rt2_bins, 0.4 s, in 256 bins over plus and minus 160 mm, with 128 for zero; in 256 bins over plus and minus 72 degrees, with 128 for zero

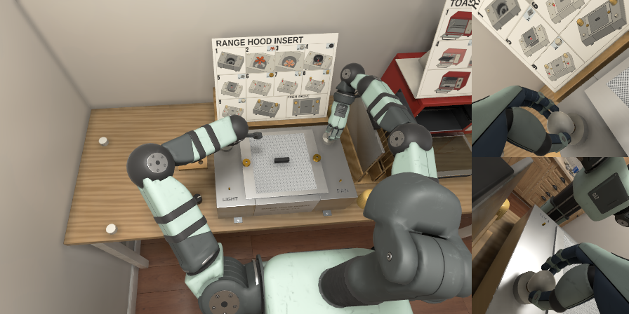R 547 -188 170, 0 2 -100, -93 36 0, 31, tips 13 16 105, 20 59 106, 6 60 106, -8 33 55. L 546 184 172, 0 0 -100, -97 -24 0, 30, tips 12 -18 104, 20 -60 106, 5 -61 105, -9 -34 55. Base. Camera 28 199 975, 48 -5 -87, -7 -100 1

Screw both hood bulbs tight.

0 128 129 129 128 128 106 210 129 137 127 127 125 128 128 126 127 128 129 126 127 129 128 127 129 66 214 128 119 126 128 133 127 128 132 127 128 128 125 128 128 128
